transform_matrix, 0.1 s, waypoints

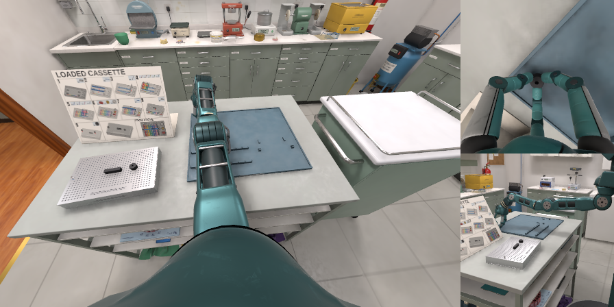R 766 166 24, 14 7 -99, -90 -40 -16, 18, tips 0 -17 152, 15 9 152, -15 9 152. Base. Camera 106 3 528, 63 2 -78, 3 -100 0
matrix: 0.401 -0.905 0.143 0.766 -0.916 -0.396 0.065 0.166 -0.003 -0.157 -0.988 0.024; gripper: 0.018; thumb: 0.000 -0.017 0.152; index: 0.015 0.009 0.152; middle: -0.015 0.009 0.152
base: 0.000 0.000 0.000

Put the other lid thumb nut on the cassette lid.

matrix: 0.407 -0.902 0.142 0.766 -0.914 -0.402 0.064 0.165 -0.001 -0.156 -0.988 0.024; gripper: 0.003; thumb: 0.000 -0.001 0.144; index: -0.003 -0.002 0.141; middle: 0.004 -0.002 0.140
